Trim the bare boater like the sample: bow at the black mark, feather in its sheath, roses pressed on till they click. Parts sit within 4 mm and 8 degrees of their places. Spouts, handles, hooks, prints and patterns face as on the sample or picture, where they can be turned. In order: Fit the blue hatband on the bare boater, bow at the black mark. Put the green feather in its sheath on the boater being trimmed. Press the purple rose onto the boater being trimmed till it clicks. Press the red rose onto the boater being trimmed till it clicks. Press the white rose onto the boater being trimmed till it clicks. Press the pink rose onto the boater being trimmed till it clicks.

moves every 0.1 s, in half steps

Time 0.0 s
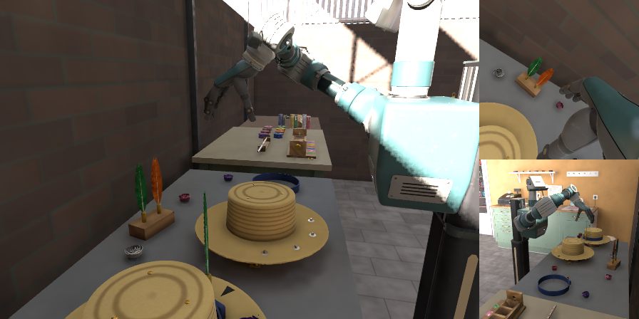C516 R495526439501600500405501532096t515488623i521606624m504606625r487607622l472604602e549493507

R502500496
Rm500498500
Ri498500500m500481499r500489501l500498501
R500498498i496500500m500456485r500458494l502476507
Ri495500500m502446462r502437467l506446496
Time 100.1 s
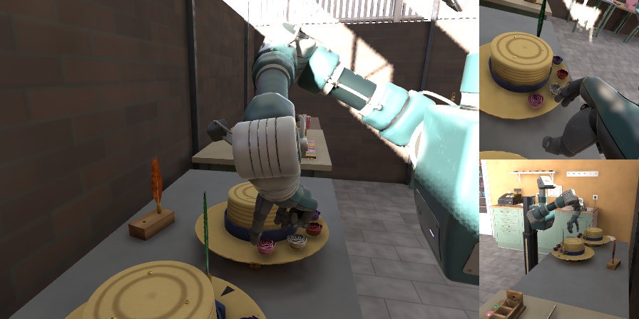C516 R514566368480595523569497572059t515510624i524584626m507584625r490540566l479540559e524490407

hold
hold
hold
hold
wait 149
done
